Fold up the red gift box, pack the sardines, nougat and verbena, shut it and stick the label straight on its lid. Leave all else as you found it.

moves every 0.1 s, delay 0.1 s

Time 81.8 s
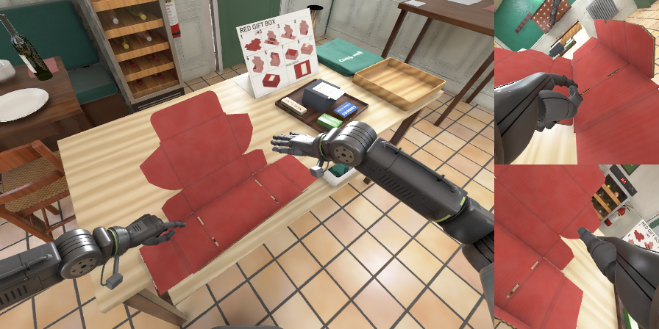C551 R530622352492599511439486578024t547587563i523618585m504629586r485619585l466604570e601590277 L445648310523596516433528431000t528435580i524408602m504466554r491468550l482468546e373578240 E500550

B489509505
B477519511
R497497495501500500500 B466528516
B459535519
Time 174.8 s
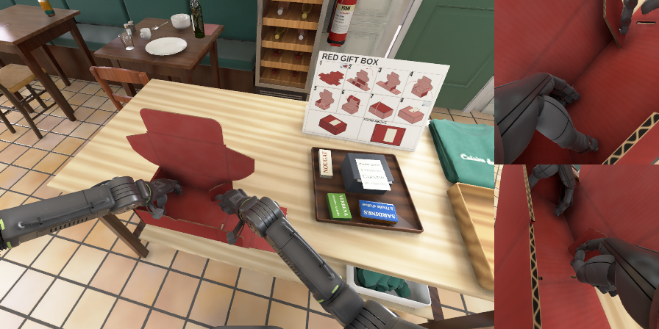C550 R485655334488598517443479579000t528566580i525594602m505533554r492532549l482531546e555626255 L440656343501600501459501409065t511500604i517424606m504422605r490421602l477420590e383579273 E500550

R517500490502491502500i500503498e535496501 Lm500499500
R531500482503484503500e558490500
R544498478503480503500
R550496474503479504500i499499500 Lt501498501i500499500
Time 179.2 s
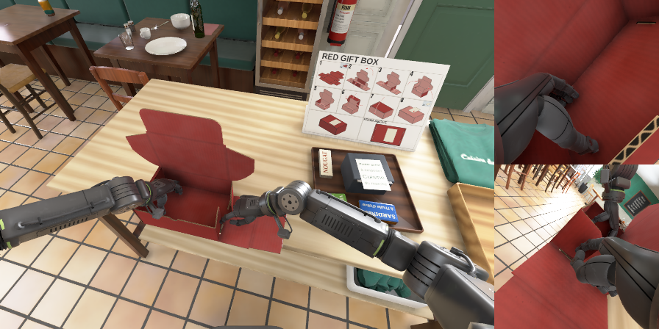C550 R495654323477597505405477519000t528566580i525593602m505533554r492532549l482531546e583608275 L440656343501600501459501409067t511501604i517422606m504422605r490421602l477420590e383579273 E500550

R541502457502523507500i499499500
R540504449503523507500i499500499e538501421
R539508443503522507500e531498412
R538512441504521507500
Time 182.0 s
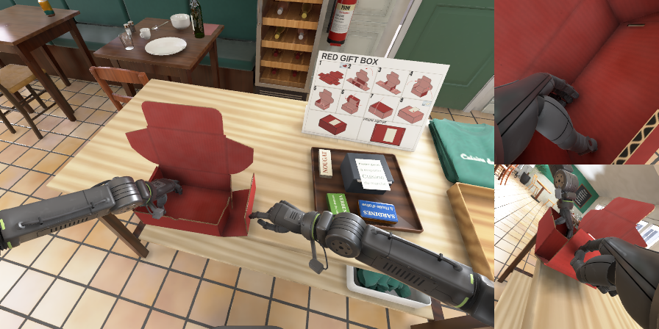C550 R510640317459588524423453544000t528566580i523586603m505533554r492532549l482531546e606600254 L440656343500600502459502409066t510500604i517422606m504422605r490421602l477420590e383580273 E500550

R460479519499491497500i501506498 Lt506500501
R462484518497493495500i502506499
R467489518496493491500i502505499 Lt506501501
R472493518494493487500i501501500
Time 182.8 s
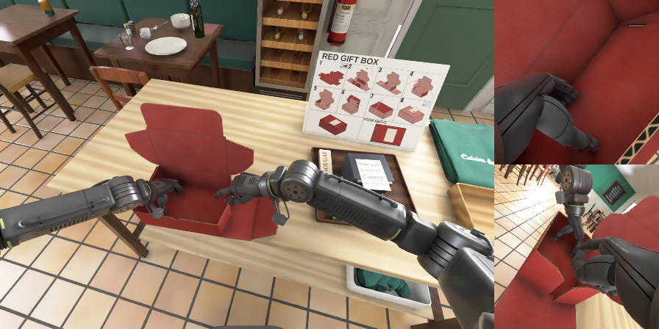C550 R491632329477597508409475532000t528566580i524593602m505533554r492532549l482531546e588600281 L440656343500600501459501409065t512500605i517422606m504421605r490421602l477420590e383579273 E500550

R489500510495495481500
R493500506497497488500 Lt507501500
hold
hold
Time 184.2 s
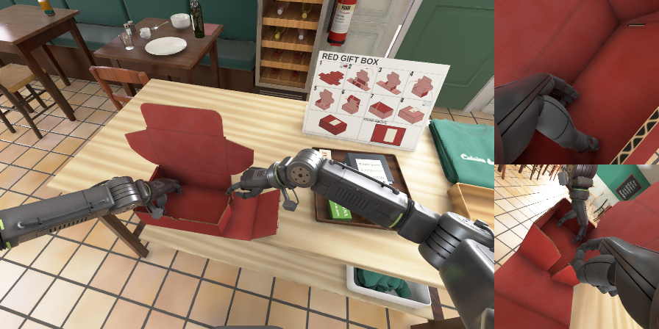C550 R500637335479598506407478529000t528566580i524593601m505533554r492532549l482531546e589598282 L440656343501600502459502409065t512500605i517422606m503422606r490421602l477420590e383579273 E500550

R500535505505510508500
R486524499505513501500
R474511493505516496500 Lm500499500
R468501492505519493500 Lt509502500
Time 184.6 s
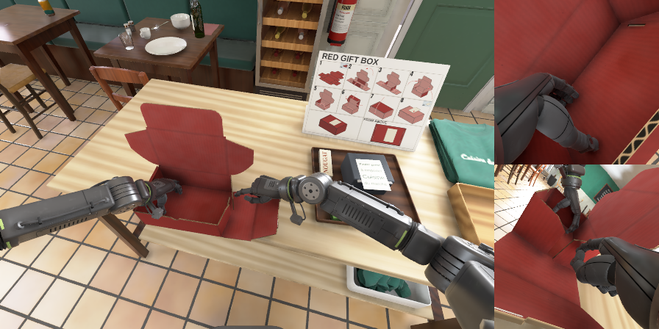C550 R503649338468594514413465536000t528566580i524593601m505533554r492532549l482531546e590604275 L440656343501600502459502409066t512500605i517422606m503422606r490421602l477420590e383579273 E500550

R468496494504521492500i500499500
R471494497502523491500
R476494499500524491500i501500501 L499510497
R479494501498524491500e455523489 Lm500499500
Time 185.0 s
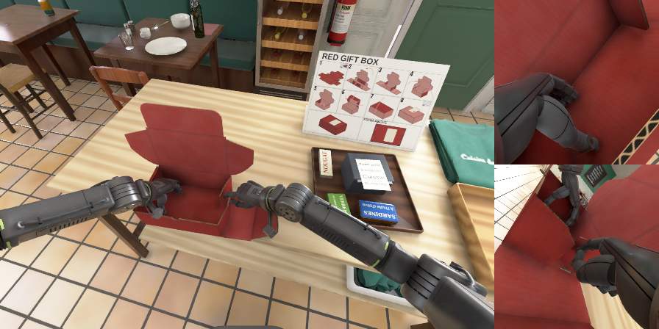C550 R493649336480595523420470552000t528566580i524591602m505533554r492532549l482531546e580613270 L440656343501600502459502409066t512500605i517422606m503422606r490421602l477420590e383579273 E500550

R481495502497524492500 Lm500499499
R482495503498524493500i500501499
R483498505501523497500i500501499
R483500508504522500500
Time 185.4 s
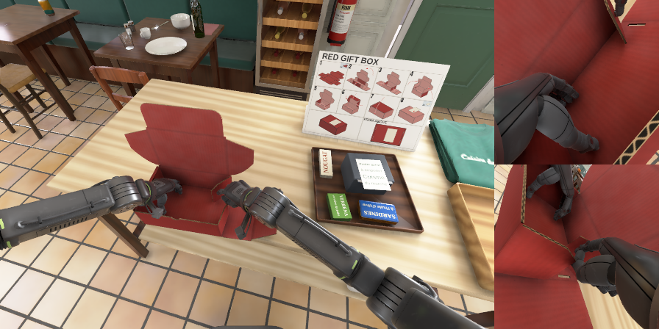C550 R488648337494597524434479572000t528566580i525591603m505533554r492532549l482531546e566620266 L440656343501600501459502409066t512500605i517422606m503421605r490421602l477420590e383579273 E500550

R485503512508521503500i500502499 Lm500500501
R487504513509519505500
R491504510508514504500
Rt500500499i499503499 Lm500501500
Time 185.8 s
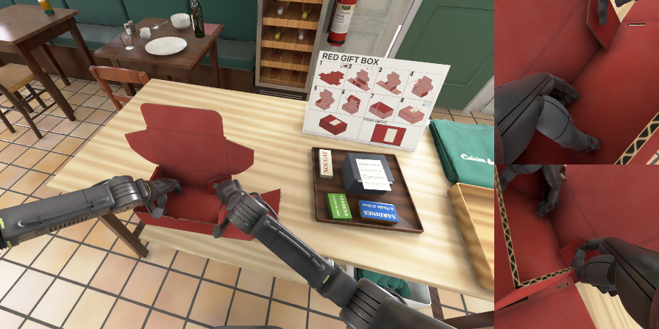C550 R483649340499595530453473584000t528566580i525591602m505533554r492532549l482531546e554623262 L440656343500600501459501409066t512500605i517422606m503421605r490421602l477420590e383579273 E500550

hold
hold
hold
R500499500
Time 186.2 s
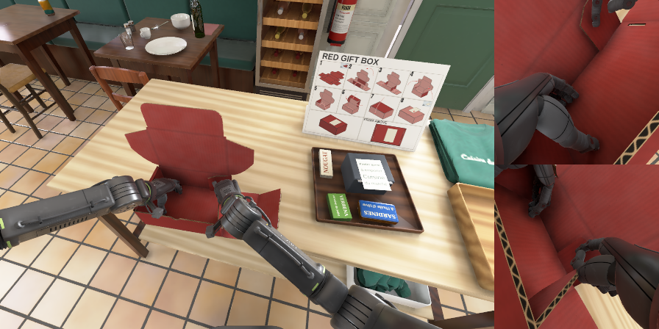C550 R482649342499594534459469586000t528566579i524592602m505533554r492532549l482531546e551624260 L440656343501600501459501409066t513500605i517422606m503421605r490421602l477420590e383579273 E500550

Lm500501500
Rt500500501
R500499500
hold
Ri500503499
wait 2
R505497496496494498500
R510495491493488496500
R514494488492482495500
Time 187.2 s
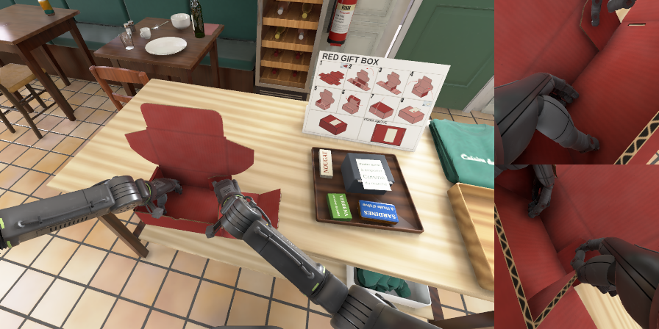C550 R482649342499594533458470585000t528566580i524593602m505533554r492532549l482531546e551624261 L441656343501600501459501409066t513500605i517422606m503421605r490421602l477420590e383579273 E500550

R515495487493480496500
R516497490495478499500i499500500
R517500493498478502500
R519502496501478505500i500499500
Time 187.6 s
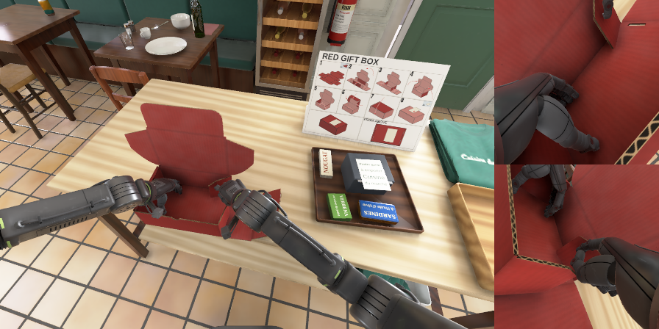C550 R486647337498597526440478577000t528566580i524594601m505533554r492532549l482531546e561621265 L440656343501600501459501409066t513500604i517422606m503422605r490421602l477420590e383579273 E500550

R519503497502478507500
R520504499502477508500i500499500
R521504500501477509500i500499500
R524504502499478509500
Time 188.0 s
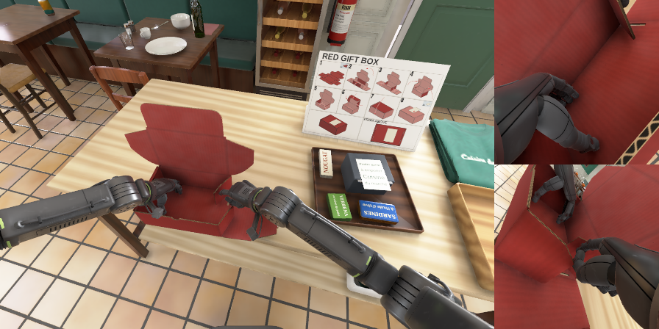C550 R492648336484595525422472556000t528566580i524593601m505533554r492532549l482531546e579614269 L440656343501600501459501409066t513500604i517422606m503422605r490421602l477420590e383579273 E500550

R525503503497479510500
R525503501496480509500
R522502495496482508500
R514501482497484506500e520480506 Lm500500501
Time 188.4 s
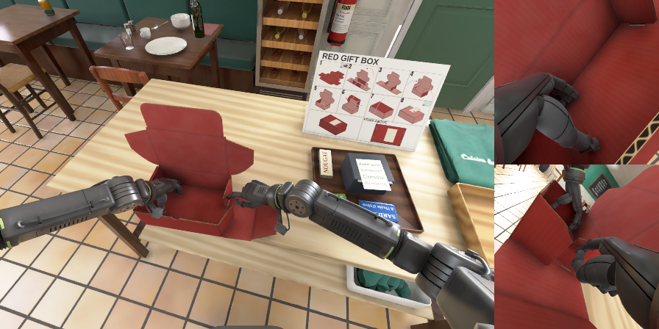C550 R499649336470594517414465537000t528566580i524592601m505533554r492532549l482531546e590602276 L440656343500600501459501409066t513500604i517422606m503422605r490421602l477420590e383579273 E500550

R505500471498487504500
R492500471499490502500
R481500479499493500500 Lt509501499m500499500
R470500490498495498500i501499501
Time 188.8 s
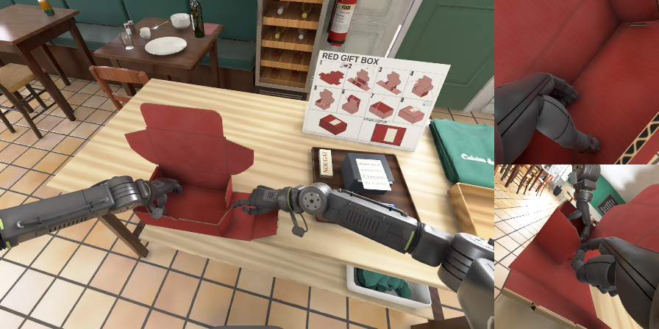C550 R500649328464592511411462525000t528566580i522592602m505533554r492532549l482531546e593600276 L440656343501600502458502409067t512502604i517422606m504422605r490421602l477420590e383579273 E500550

R463498497497496496500i502499501 Lt509499500
R462497498496494491500i503500501 Lt509497501
R464495495495491488500 Lt508496501m498499501
R470495494496487487500i504500500 Lt508495501
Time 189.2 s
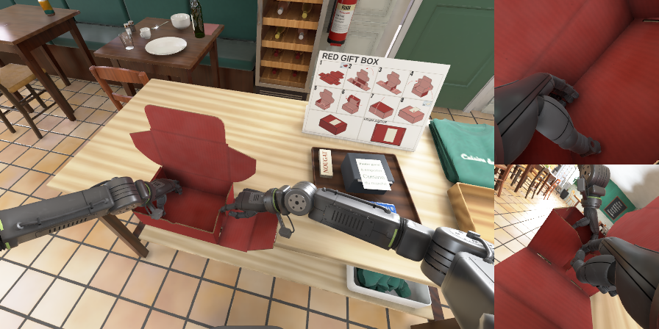C550 R491649327467594507409466523000t528566580i521592602m505533554r492532549l482531546e587601280 L440656343501600502458502409070t513504604i517422606m504422605r490421602l477420590e383579273 E500550

R476496493497483489500 Lt508494501m498498501
R481497493498479491500 Lt508493501
R485498493499478493500 Lt508492501m498497501
R490498494500483495500i505496501 Lt508491501
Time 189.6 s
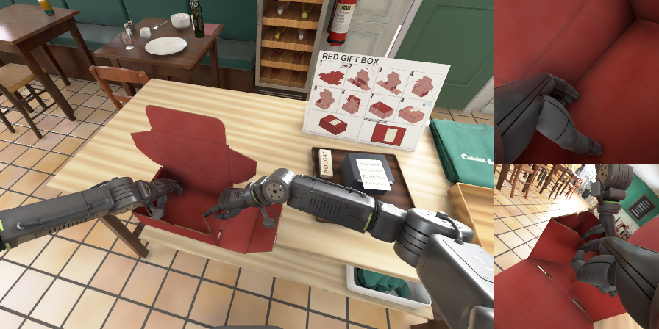C550 R482648325479598498402479506000t528566580i520596601m505533554r492532549l482531546e576598290 L441656342501600502458502409070t513505604i517422606m504422605r490421602l477420590e383579272 E500550

Ri507495501 Lt508490501
R498499499500495499500 Lt508489501
hold
Ri501500500 Lt508489501
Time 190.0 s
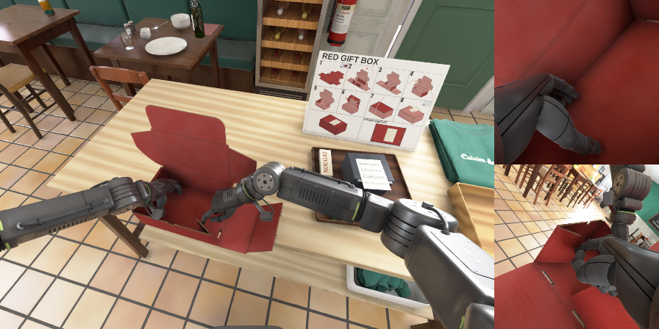C550 R481647324483598496402482494000t528566580i526590602m505533554r492532549l482531546e574598292 L440656343500600502458502409070t513504604i517422606m503421605r490421602l477420590e383579273 E500550

Ri501500500 Lt508488501
Lt507487501
Ri500501500
Lt507486501
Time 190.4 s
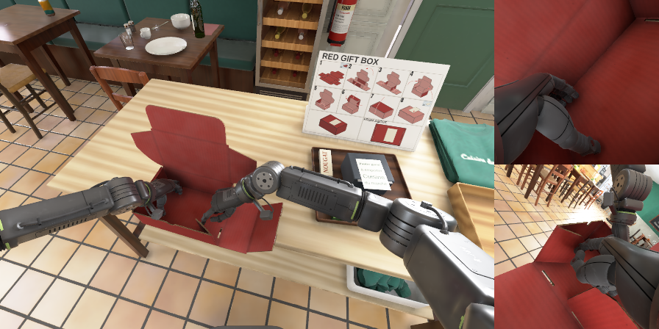C550 R481647324483598495402482494000t528566580i527590602m505533554r492532549l482531546e573598292 L440656343500600502458502409069t513503604i517422606m503421605r490421602l477420590e383579273 E500550

R500501500 Lt507485501
Ri499502499
Ri499503499 Lt507484501
Ri498503499 Lm499499500
Lt507483501
Ri498502500 Lm499500500
Lt507482501m499500501
R501501499500503500500 L499510500t507481501
R505501496500509500500i500502499 L499513500
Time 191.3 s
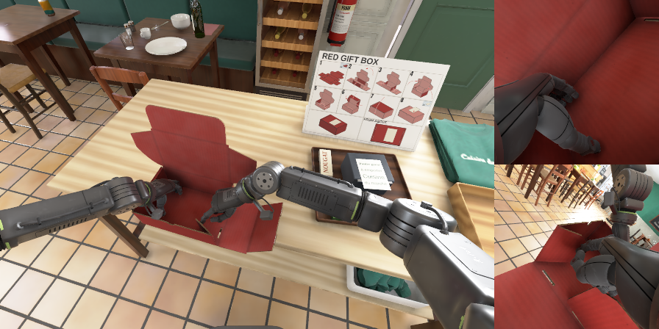C550 R481647324483598495402482494000t528566580i523593602m505533554r492532549l482531546e573598292 L440656343500600502458502409069t513503604i517422606m503420605r490421602l477420590e383579273 E500550

R506501494500513500500i501501499 L499514500t507480501m499501501
R504501492500513500500e514500494 L499516500
R498502492500509500500 Lt507479501
R492502493 L499516500t507478501
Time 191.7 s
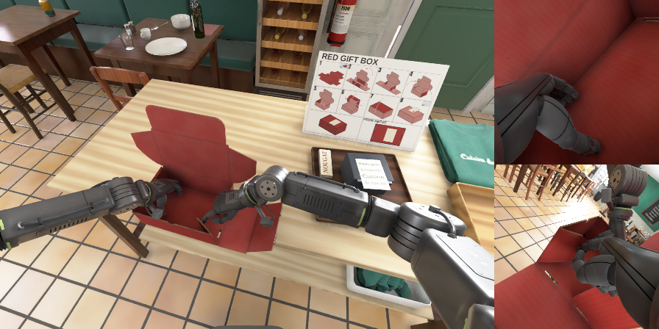C550 R482648322482598498402483506000t528566580i523593601m505533554r492532549l482531546e577598291 L440656343500600502458502409069t513503604i517422606m503421605r490421602l477420590e383580274 E500550

R489502493500500500500
R488502493500497500500i501500500 Lt507477501
R489501493 Lt507476501m500501501
hold
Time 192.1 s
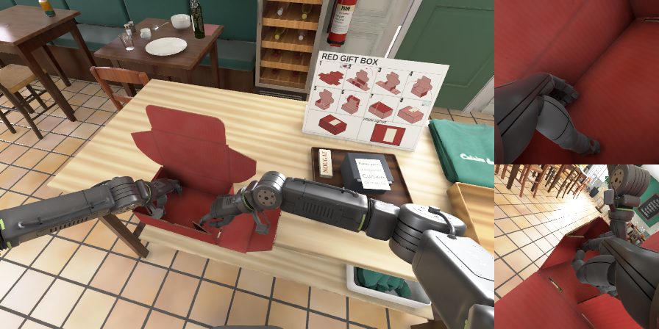C550 R480648320482598498402482507000t528566580i524593602m505533554r492532549l482531546e576599291 L440656343500600502458502409069t512503604i517422606m503421605r490421602l477420590e383579274 E500550

Lt507475501
Lt507475500m500502501
Lt507474500
hold
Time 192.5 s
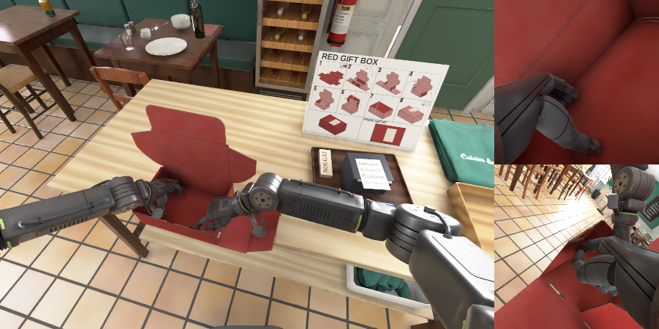C550 R478648319482598498402482506000t528566580i524592602m505533554r492532549l482531546e575599291 L440656343500600502458502409069t512503604i517422606m503420605r490421602l477420590e383579274 E500550

Lt507473500
Ri501500500 Lm500503502
R499501503
Lt507472500
R499502503 Lt507472499m500504501
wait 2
Lt507471499
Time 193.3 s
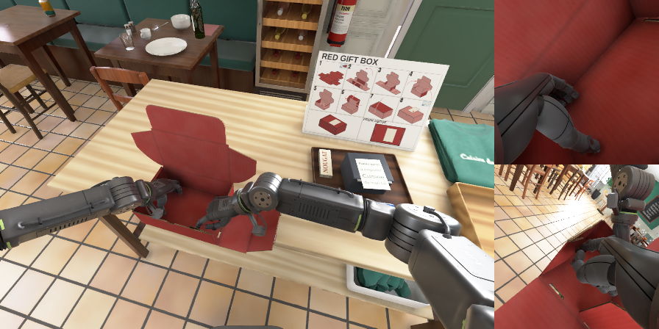C550 R478648319482598498402482506000t528566580i525592602m505533554r492532549l482531546e575599291 L440656343500600502458502409069t513502604i517422606m503420605r490421602l477420590e383579274 E500550

hold
R500501502499501500500 Lt507472499
R505501503500506502500 Lm501506501
R511501503500513504500i500501500
R516501503501518506500
R520502503502520508500 Lt507473499
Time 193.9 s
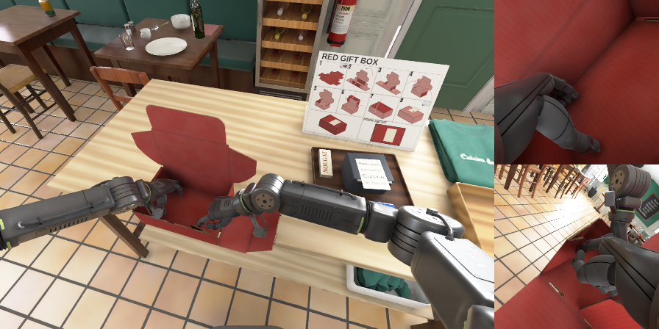C550 R479648319481598499403481511000t528566580i525592602m505533554r492532549l482531546e577600289 L440656343500600502458502409069t513502604i517422606m503420605r490421602l477420590e383579274 E500550

R525503503504518510500
R530505502506515512500 Lm500507502
R536505498506510511500 Lt506473500
R541503494505506508500i500499500 Lt506474500
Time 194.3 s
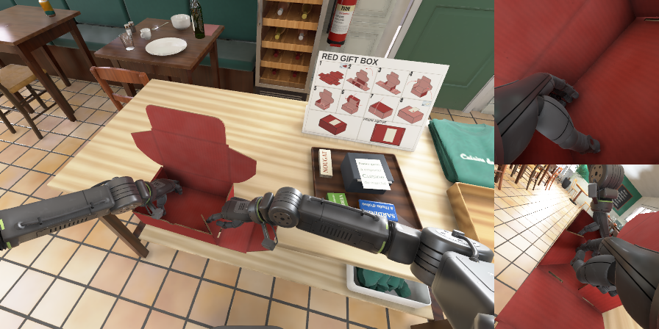C550 R486648320471595508409470530000t528566580i524593602m505533554r492532549l482531546e586603280 L440656343500600502458502409069t513502604i517422606m503420605r490421602l477420590e383579274 E500550

R547497491503504505500
R552491489501503502500 Lm501507501
R556486487500503501500 Lt506475500m501507501
R557484487
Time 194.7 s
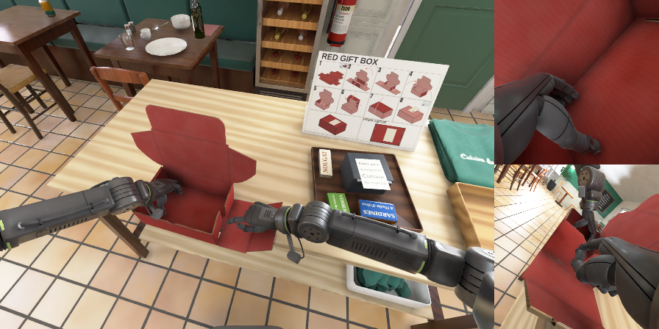C550 R501647317465592515414462534000t528566580i524592602m505533554r492532549l482531546e599599270 L440656343500600503458502409069t513503604i517422606m503421606r490421602l477420590e383580274 E500550

R554488488500501502500
R550493490500501502500 Lm501507501
R548499493500501503500e527465479
R550504495500501503500e520486462 Lt506476500m501508500
